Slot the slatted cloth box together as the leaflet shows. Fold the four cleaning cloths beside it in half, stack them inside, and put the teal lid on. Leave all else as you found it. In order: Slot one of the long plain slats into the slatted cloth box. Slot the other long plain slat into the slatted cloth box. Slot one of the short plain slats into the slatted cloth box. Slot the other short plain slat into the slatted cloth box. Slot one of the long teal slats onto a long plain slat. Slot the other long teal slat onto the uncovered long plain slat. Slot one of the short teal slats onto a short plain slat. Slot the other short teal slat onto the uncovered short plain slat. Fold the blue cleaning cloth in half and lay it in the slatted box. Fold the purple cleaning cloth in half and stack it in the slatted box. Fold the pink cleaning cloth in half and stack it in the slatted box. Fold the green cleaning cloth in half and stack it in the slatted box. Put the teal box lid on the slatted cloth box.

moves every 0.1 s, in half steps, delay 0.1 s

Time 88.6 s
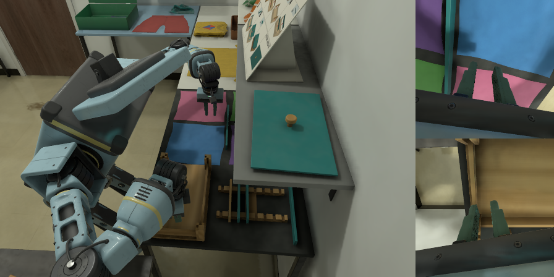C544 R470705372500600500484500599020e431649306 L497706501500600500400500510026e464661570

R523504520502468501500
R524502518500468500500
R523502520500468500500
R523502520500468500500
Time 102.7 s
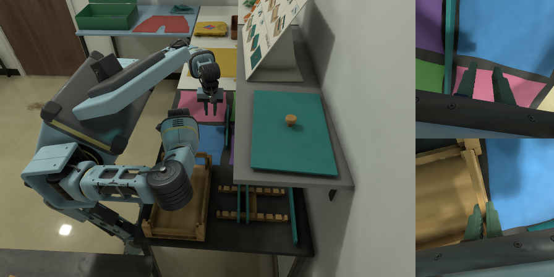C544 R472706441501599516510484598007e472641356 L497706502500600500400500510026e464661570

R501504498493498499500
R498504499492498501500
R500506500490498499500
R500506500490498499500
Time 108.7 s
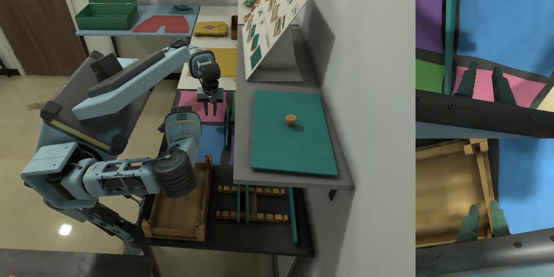C544 R474709439500600500504500600020e473640364 L497706502500600500400500510026e464661570

R520486475497472497500e491488479
R522496474495470496500
R522500474497468495500
R524502473497468495500
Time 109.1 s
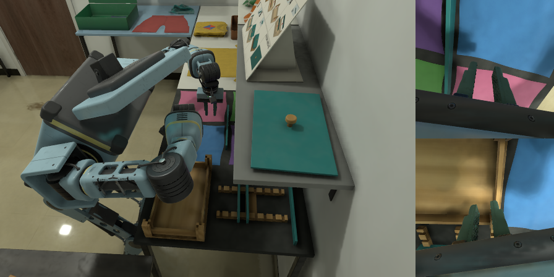C544 R478705433502600499483502599020e471638359 L497706502500600500400500510026e464661570

R522502472497468495500
R522502474495470496500
R522502474495470496503
R522502474497468495500
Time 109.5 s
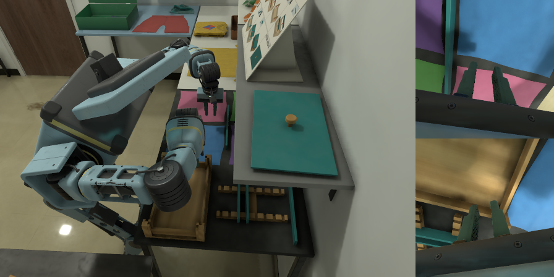C544 R483705427506600497460505592020e470639354 L497706501500600500400500510026e464661570

R522502474497468495500
R522500474497468495500
R522500474497468495500e490498478
R522502474497470495500e490498478
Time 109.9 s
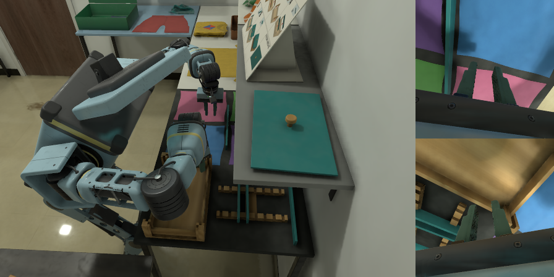C544 R488706421512599497437510577023e468640348 L497706501500600500400500510026e464661570

R522500474495470496500e491502479
R522502474495468496500e491506479
R525504474497468495500e490506478
R533506471494470492500e490504478
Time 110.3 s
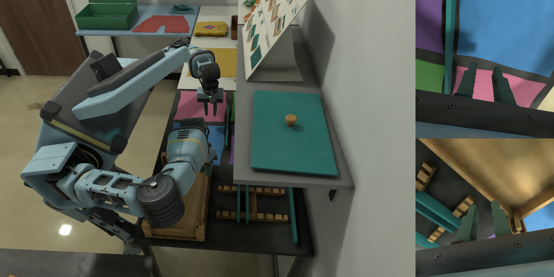C544 R492706416516599497422514562023e467641344 L497706501500600500400500510026e464661570

R543508469492472488500e492504482
R549512468491474486500e493506483
R552512468489474485500e493506483
R550512470489474485500e495508488
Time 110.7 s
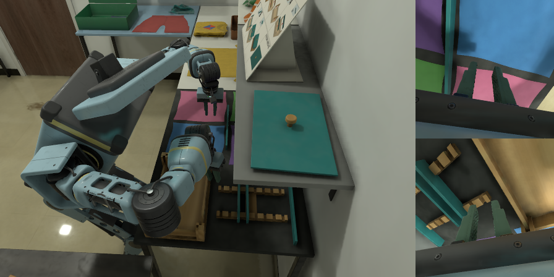C544 R501708409524597496412524542023e465642340 L497706501500600500400500510026e464661570

R549514468491474486500e493508486
R546512471492476488500
R539508476492480488500
R529506482495484490500
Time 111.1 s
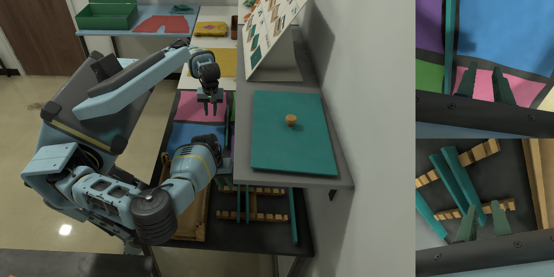C544 R512711402535593494409535522023e463644337 L497706501500600500400500510026e464661570

R519504487495490493500
R510504495
R503502500500498500500
R500500500
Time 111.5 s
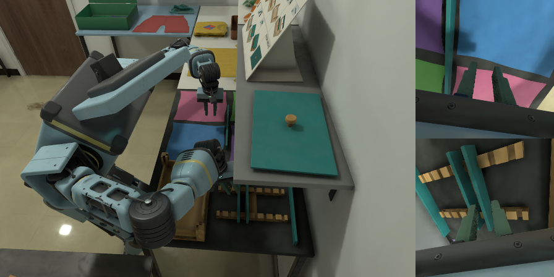C544 R517712399540591494410541513023e463645335 L497706501500600500400500510026e464661570

hold
hold
R508500499
R520500499
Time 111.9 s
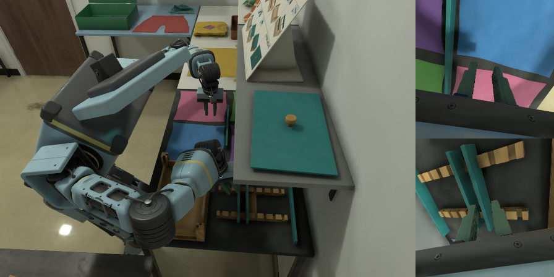C544 R517712399540592495409540513023e463645335 L497706501500600500400500510026e464661570

R532502496
R542504494
R549504492
R555504492e513506519
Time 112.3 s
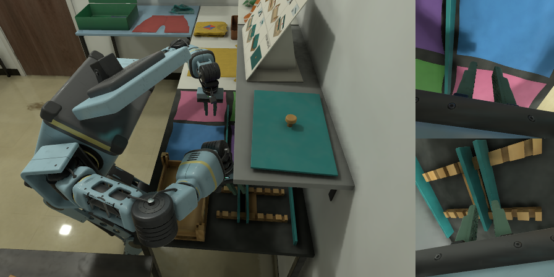C544 R523712398540592494409540513023e464646337 L497706501500600500400500510026e464661570

R559504493500502497500e513502522
R560504492
R559506490500500500500
R559506490
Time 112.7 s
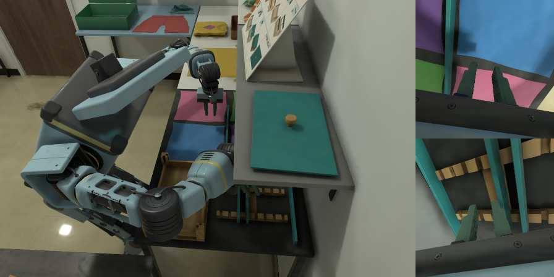C544 R536713396541591494410541513023e467648341 L497706502500600500400500510026e464661570

R559508493
R559508493
R558508492
R558508492e514516536
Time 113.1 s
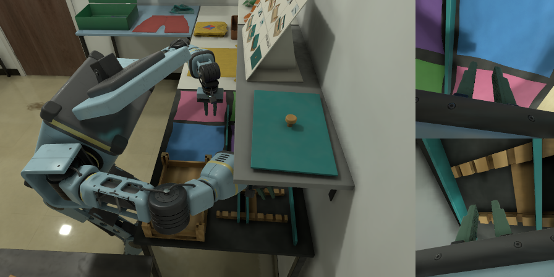C544 R549715394540591494410540513023e471652348 L497706501500600500400500510026e464661570

R552508492e516510540
R545508494
R534506495
R524504497501500498500
